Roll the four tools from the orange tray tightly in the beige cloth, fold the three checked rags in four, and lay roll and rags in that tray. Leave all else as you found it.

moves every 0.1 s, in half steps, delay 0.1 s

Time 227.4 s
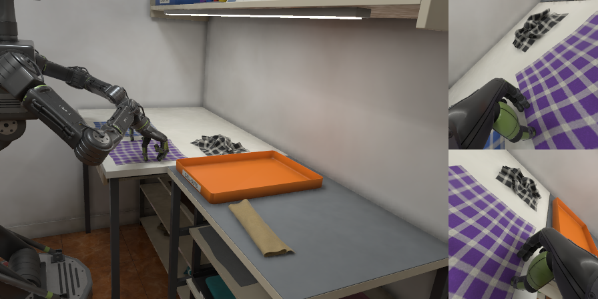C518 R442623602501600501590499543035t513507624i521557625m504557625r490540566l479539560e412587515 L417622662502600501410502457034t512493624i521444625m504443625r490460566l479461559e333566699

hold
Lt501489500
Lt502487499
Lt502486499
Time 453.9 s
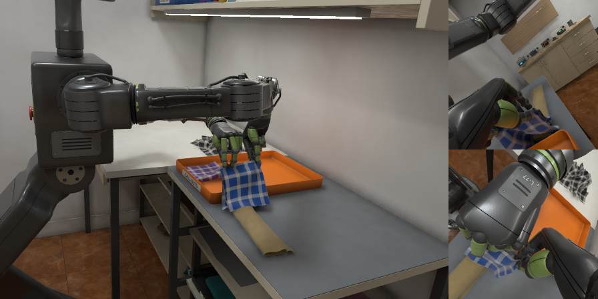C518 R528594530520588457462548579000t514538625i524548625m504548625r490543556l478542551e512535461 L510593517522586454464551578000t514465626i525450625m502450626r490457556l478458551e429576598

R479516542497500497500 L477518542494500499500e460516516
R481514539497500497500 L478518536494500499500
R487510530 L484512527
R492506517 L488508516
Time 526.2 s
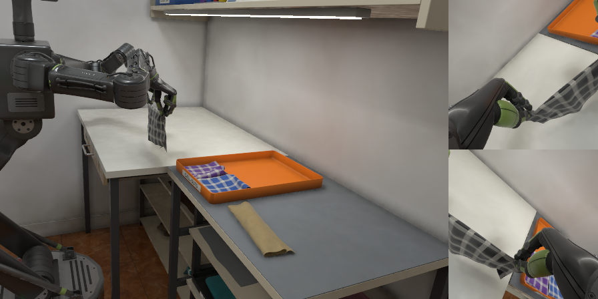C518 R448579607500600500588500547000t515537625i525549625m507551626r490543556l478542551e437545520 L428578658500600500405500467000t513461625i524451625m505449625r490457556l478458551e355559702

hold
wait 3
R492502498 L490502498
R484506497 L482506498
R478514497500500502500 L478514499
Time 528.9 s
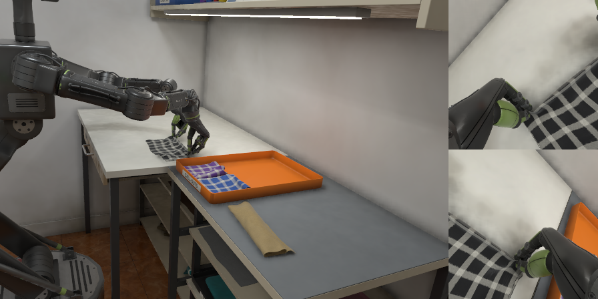C518 R475620622471595486583532545000t515538625i525549625m507551626r490543556l478542551e436560547 L455619672470595486410468470000t513461625i524451625m505449625r490457556l478458551e371568685

hold
hold
hold
Rt502524491 Lt504478491i496510496m501509495
R500496498t502515494i498498499m499496496r500499502l500499501 L500496502500500498500t503487495i498503499m501502498r500501502l500501501
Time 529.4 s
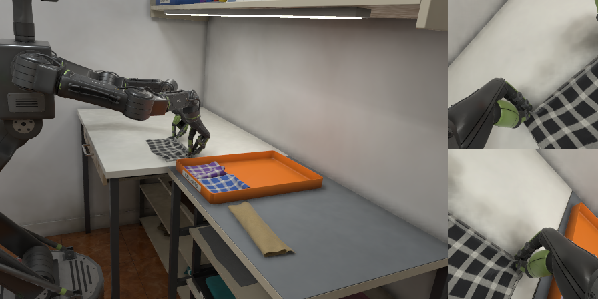C518 R475620622471595486583532545000t515538625i525549625m507551626r490543556l478542551e436560547 L455620673470595486410468470000t514461625i524451625m505449625r490457556l478458551e371568684

R502494498500500498500t501498498i500511501m500510499r500497506l501499503 L502494502t502504499i501489501m501489500r500501503l501502506
R502490500501500496500t500486499i500520500m499515499r500497509l501497506 L502492502501500496500t501515500i501482501m500485500r500502508l501502505
R502488500501500496500t500482500i500519500m500517500l501498507 L502488500503500497500t500519500i500481500m500482500r500502507l501501507
R502486502503500495500i499515499m500513501 L502486500503500495500m500487501
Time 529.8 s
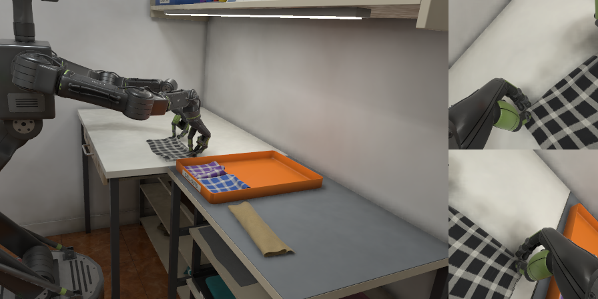C518 R476619622473595487584530545021t515528624i524565626m506565625r490540564l479539557e436559547 L455619673472595487410470469021t515472624i525436626m506435625r490459563l479461556e371567685

R502480502504500493500t500494500r500500502l500500503 L502480498504500493500t500506500i499493499r500501503l501501502
R500474502504500493500 L500474500504500493500m500498500l500500501
R498468502504498491500e504484489 L500468498504502491500
R494468499506496491500e506484483 L500468498504504491500
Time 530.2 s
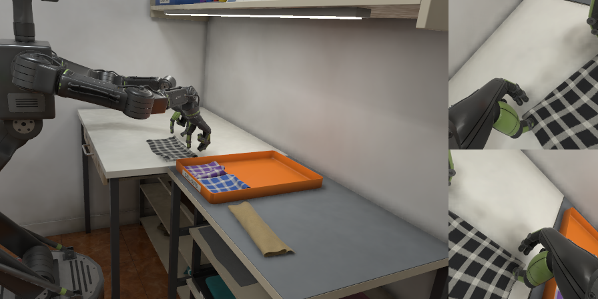C518 R477615623478597489585524547034t515522624i523572625m507572626r490540566l479539559e437557545 L456614673478597490408476469034t515478624i524429625m506429625r490460566l478461559e369566687

R486472497506488491500 L497474493502510490500
R477480493506480491500 L494478489503518488500
R469484491506474491500 L493484484503524488500
R463486490506470491500 L494486482503528488500
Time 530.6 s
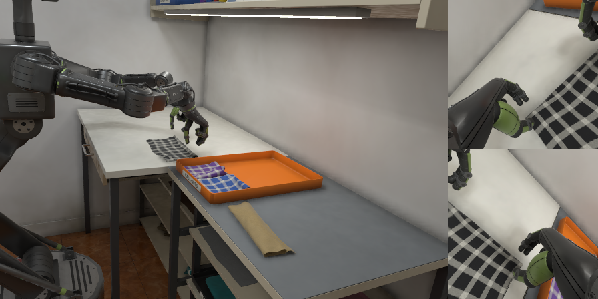C518 R474610622486599492581517556034t515522624i523572625m507572626r490540566l479539559e437556539 L456610672484599494404483477034t515478624i524429625m506429625r490460566l478461559e367566689

R461486490506468491500 L492486482503530488500
R461486490506468491500 L492486482503530488500
R461486490506468491500 L492488482503530488500
R461488490506468491500 L492488482503530488500e487498512
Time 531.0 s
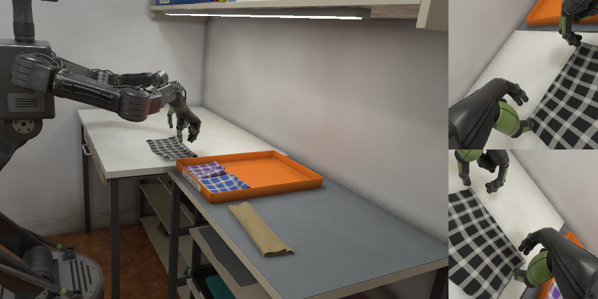C518 R467607620495600494567508574034t515522624i523572625m507572626r490540566l479539559e437557530 L456607669492600499400492498034t515478624i524429625m506429625r490460566l478461559e364567692

R463488490506468491500 L492488482502530490500
R463486490508468491500 L491486484503530488500
R463488490508468493500 L492488482503528488500
R465488490506470493500 L491488484502526490500
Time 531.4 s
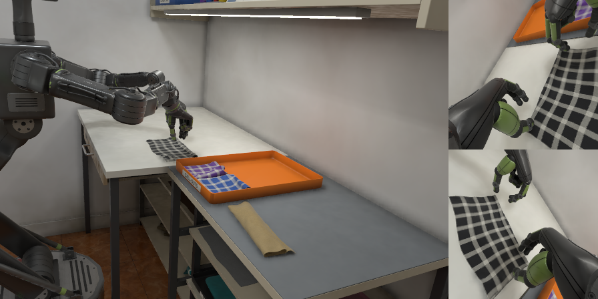C518 R460605618503600499547499588034t515522624i523572625m507572626r490540566l479539559e436557521 L454605665501600502402500521034t515478624i524429625m506429625r490460566l478461559e360567695

R473490492503478495500 L492490488502520492500
R483494494503486497500 L496494491501514494500
R490496498
R496498499500498500500 L498498500
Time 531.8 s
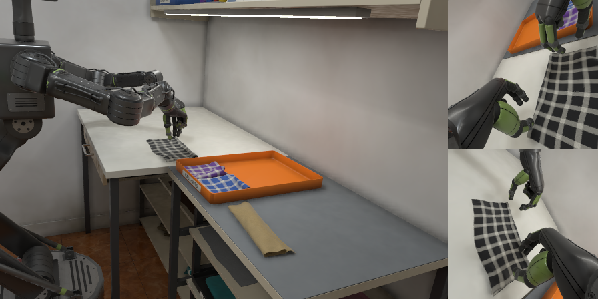C518 R455603616507600503534495594034t515522624i523572625m507572626r490540566l479539559e434557516 L454603663506600503406505534034t515478624i524429625m506429625r490460566l478461559e358568696

hold
hold
R493498505500494500500 L501498496500504500500
R490502510500490500500 L504502491500510502500
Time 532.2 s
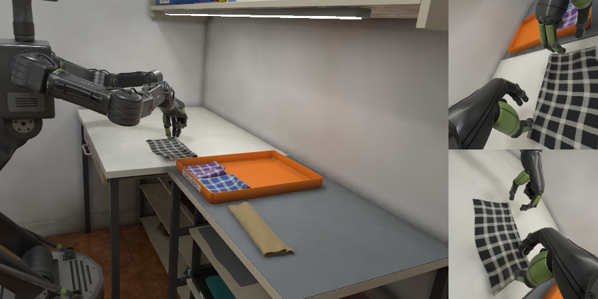C518 R455604616506600503533495594034t515522624i523572625m507572626r490540566l479539559e434557516 L454603663506600503406505534034t515478624i524429625m506429625r490460566l478461559e358568696

R486506517500482500500 L508506481500518502500
R480510524498474500500 L512508474500526502500
R477512530498470500500 L515510470500530502500
R477514532498468502500e507500532 L517512469498532502500
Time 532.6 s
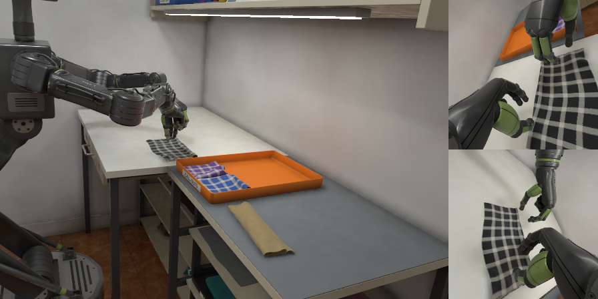C518 R452605621506600503518496598034t515522624i523572625m507572626r490540566l479539559e435557519 L456605658505600502412503548034t515478624i524429625m506429625r490460566l478461559e362568694

R477514532498468502500 L517512469498534502500
R475512531498468500500 L517510469500532502500
R472514533498468500500 L517510469502532502500
R475514531498468502500 L517512469500534502500
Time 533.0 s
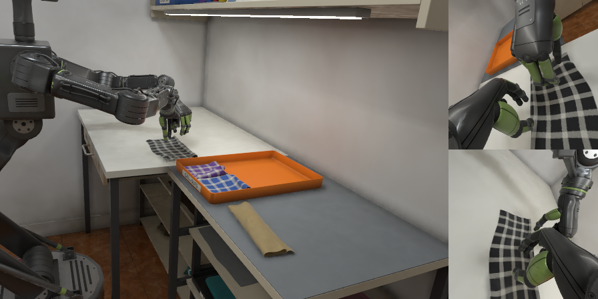C518 R446609629505600503491497600034t515522624i523572625m507572626r490540566l479539559e436559528 L461609651503600500429502570034t515478624i524429625m506429625r490460566l478461559e371568684

R475512531498468502500 L517512471500534502500
R475512531500468500500 L517510471500532502500
R477512532500468500500 L517510471500530502500
R480512528498472502500 L514508472500528502500
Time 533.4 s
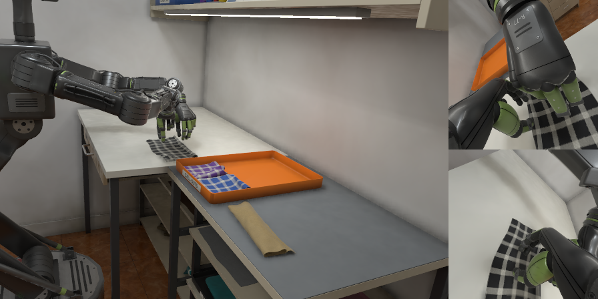C518 R442612635503600503471498596034t515522624i523572625m507572626r490540566l479539559e436561535 L465611645501600499445502584034t515478624i524429625m506429625r490460566l478461559e378566676

R483508521498478502500 L511504480500522500500
R487504512500486500500 L503502486500514500500
R493500505 L499500494
hold
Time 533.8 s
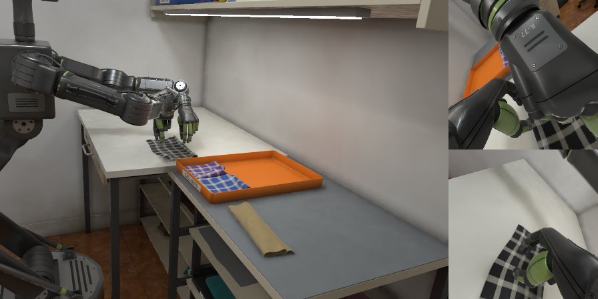C518 R439614639502600503457498590034t515522624i523572625m507572626r490540566l479539559e436563543 L467613641500600498457502590034t515478624i524429625m506429625r490460566l478461559e385561665

hold
L496498501
Lt499509500i497504500m498504501
Lt498515500i498504501
Lm498504501
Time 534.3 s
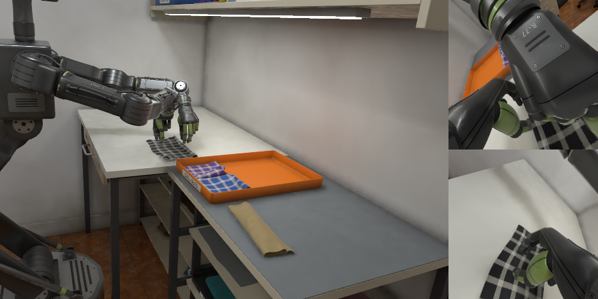C518 R439614639502600503457498590034t515522624i523572625m507572626r490540566l479539559e436563543 L467613641500600498457502590036t515482625i522430625m505430626r490460566l478461559e385562665

Li500504501m499504501
Li500504500m500504501
Li500504500m500505500
Li500505500m500506499
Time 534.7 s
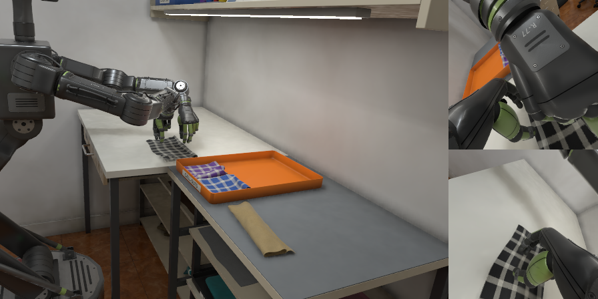C518 R439614639502600503457498590034t515522624i523572625m507572626r490540566l479539559e436563543 L467613641500600498457502590043t513492624i522435627m504435627r490460566l478461559e385562665

Li500505500m500506499
Li499506499m500505499
hold
hold
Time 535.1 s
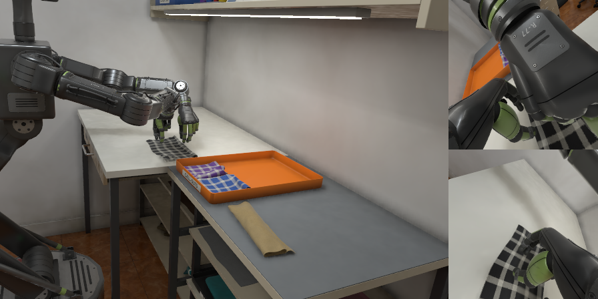C518 R439614639502600503457498590034t515522624i523572625m507572626r490540566l479539559e436563543 L467613641500600498457502590036t513493624i521441626m504442626r490460566l478461559e385562665

hold
hold
L494496499
hold
L494498501
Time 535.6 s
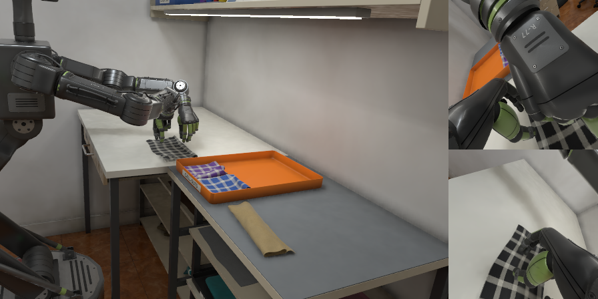C518 R439614639502600503457498590034t515522624i523572625m507572626r490540566l479539559e436563543 L467613641501600498457502590035t513493624i521443626m504443625r490460566l478461559e385562665

hold
hold
Rt499491500i498496500m498495500
Rt498485500i499496500m498496501
Rt498486500m498496501
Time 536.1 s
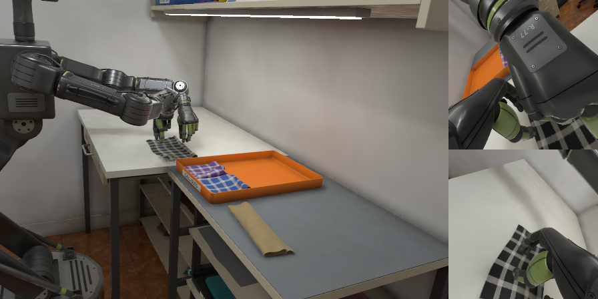C518 R439614639502600503457498590036t515519624i522570625m506569626r490540566l479539559e436563543 L467613641500600498457502590035t513493624i521443626m504443625r490460566l478461559e384562666

Ri500496500m499496501
Ri500496500m499495500
Rm499495500
Ri499496500m500494499
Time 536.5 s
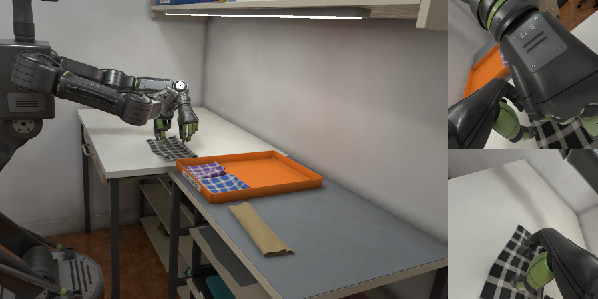C518 R439614639502600503457498590043t513508624i522566625m504565627r490540566l479539559e436563543 L467613641500600498457502590035t513493624i521443626m504443625r490460566l478461559e384562666

Ri499496500m500494499
hold
Ri500496500
Ri500496500
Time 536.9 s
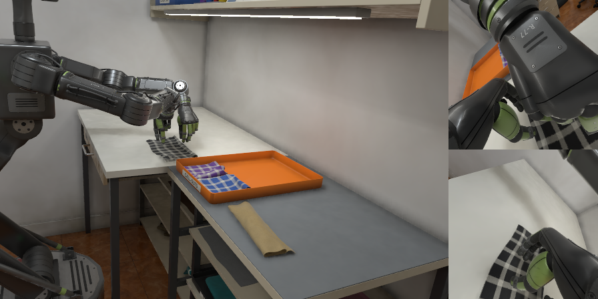C518 R439614639502600503457498590037t513507624i521561625m504558626r490540566l479539559e436563543 L467613641500600498457502590035t513493624i521443626m504443625r490460566l478461559e384562666

Ri500496500
Ri500498500 L496498499
R500502500 L496502499
R500508500 L496508499
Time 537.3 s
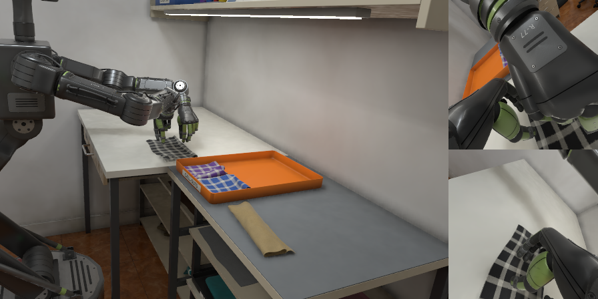C518 R439614639502600503457498590035t513507624i521557625m504557626r490540566l479539559e436563543 L467613641501600498457502590035t513493624i521443626m504443625r490460566l478461559e384562665

R502516500 L494514499
R504520501 L494518499
R502520500 L494520499
R500520500 L496520499
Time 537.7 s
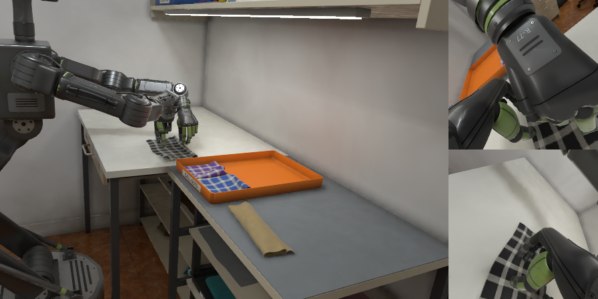C518 R440617639502600503457498590035t513507624i521557625m504557626r490540566l479539559e435564543 L466616641500600498457502590035t513493624i521443626m504443625r490460566l478461559e384563665

R500518498 L496518499
R500516498 L496514499
R498512500 L496512499
R496508501 L496508499
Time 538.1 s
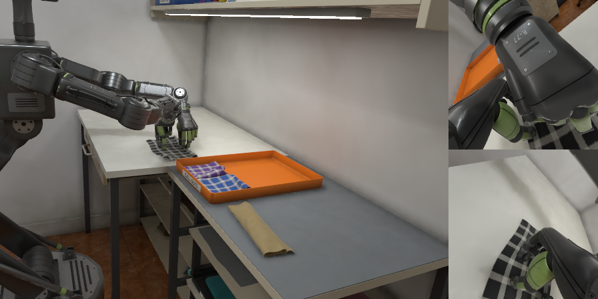C518 R440622639502600503458498591035t513507624i521557625m504557626r490540566l479539559e434567544 L466621641500600498457502590035t513493624i521443626m504443625r490460566l478461559e385565663

Re501496504
R498504500498498500500
R498504498
hold
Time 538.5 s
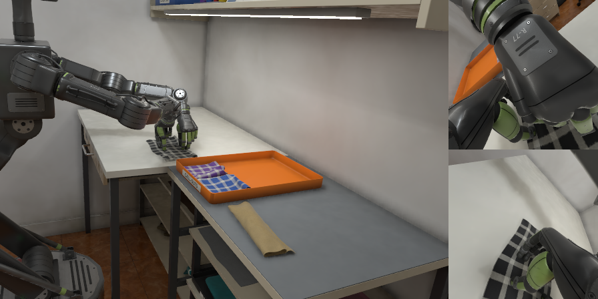C518 R440622639502600503457498590034t513507624i521556625m504557625r490540566l479539559e434566544 L466622641501600498457502590035t513493624i521443625m504443625r490460566l478461559e385565662

hold
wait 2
L496502501e502492500
hold
hold
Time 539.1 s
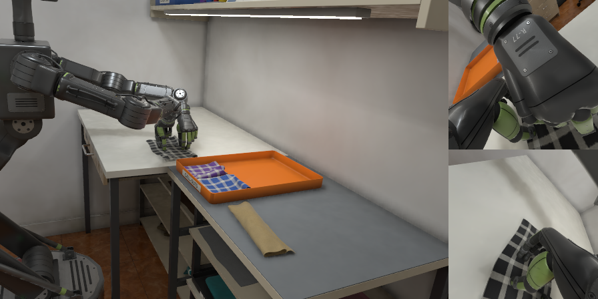C518 R440622639502600503457498590034t513507624i521556625m504557625r490540566l479539559e434566544 L466622641501600498457502590035t513493624i521443625m504443625r490460566l478461559e385564662

hold
Rt502514501
Rt501513501
Rt501513501
Rt502513500
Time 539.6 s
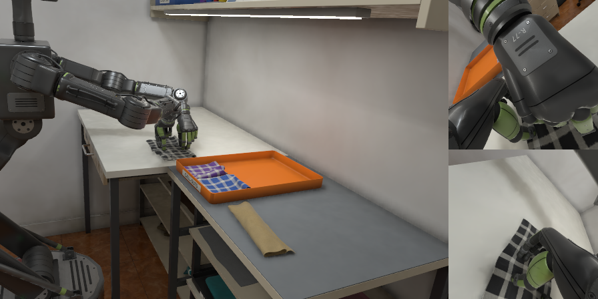C518 R440622639503600503457498590026t514516625i521556625m504557625r490540566l479539559e434566544 L466622641501600498457502590035t513493624i521443625m504443625r490460566l478461559e385564663

Rt502513499
Rt502513499
hold
hold
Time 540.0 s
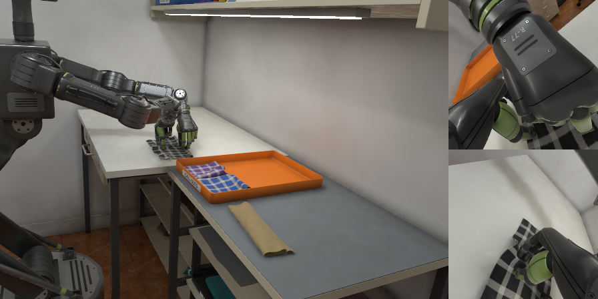C518 R440622639503600503457499590015t514527625i521557625m504557625r490540566l479539559e434566544 L466622641501600498457502590035t513493624i521444625m504443625r490460566l478461559e385564663

hold
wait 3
Lt502486500
hold
Lt501486500
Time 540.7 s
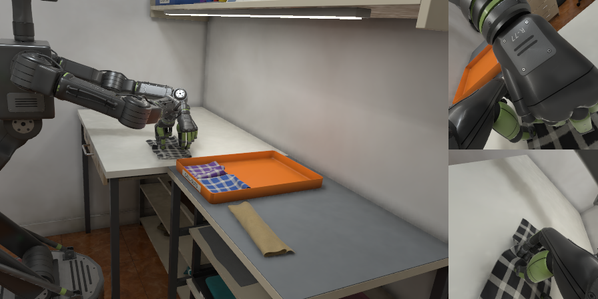C518 R440622639503600503457498590013t514529625i521557625m504557625r490540566l479539559e434566544 L466622641501600498457502590030t514488625i521444625m504443625r490460566l478461559e385564663

Lt501488500
Lt501489500
Lt502489500
hold
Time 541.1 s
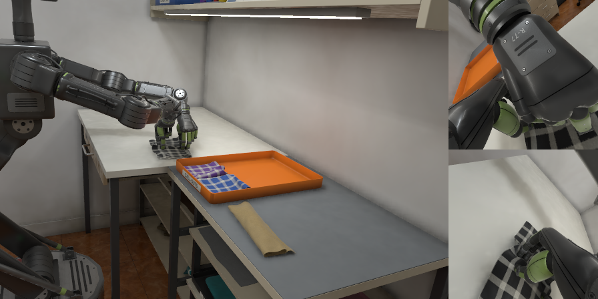C518 R440622639503600503457498590013t514529625i521557625m504557625r490540566l479539559e434566544 L466622641501600499457502590019t514477625i521443625m504443625r490460566l478461559e385564663

hold
hold
hold
hold
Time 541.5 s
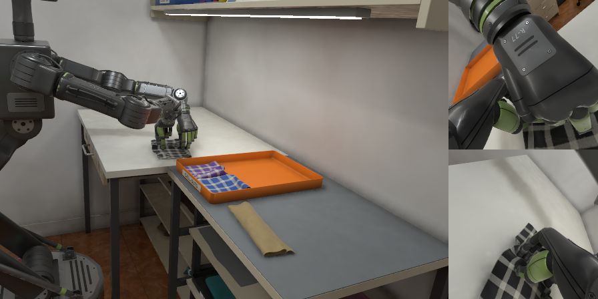C518 R440622639503600503457498590013t514529625i521557625m504557625r490540566l479539559e434566544 L466622641501600499457501590013t516471625i521443625m504443625r490460566l478461559e385564663

hold
Rt501506500i503496500m503496500 Lt499492499i503504500m503504500
hold
Rt501506500i502496500m502495500 Li502505500m502505500
Rt500507499i500496500m500494499 Lt499493500i500506500m500505500
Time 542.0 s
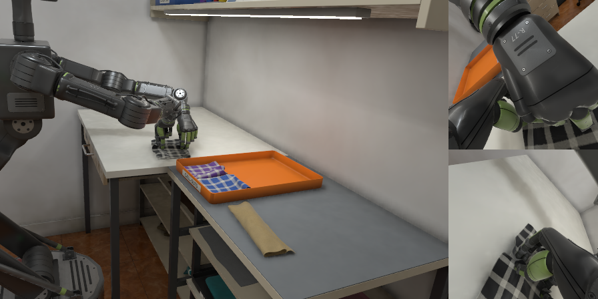C518 R440622639503600503457498590006t515532625i524553625m507554626r490540566l479539559e434566544 L466622641501600499457502590005t515466625i524447626m507446625r490460566l478461559e385564663

Rt500503499i500496500m500494499 Li500506500m500506500
Ri500495499m500493499 Lt500494500i500506499m500506500
Rt501507498i500498499m500496498 Lt500492498i499504499m499504498
Rt501516496i498496498m499494496r500500498l500500498 Lt501483494i498507497m499508495r500499498l501500498
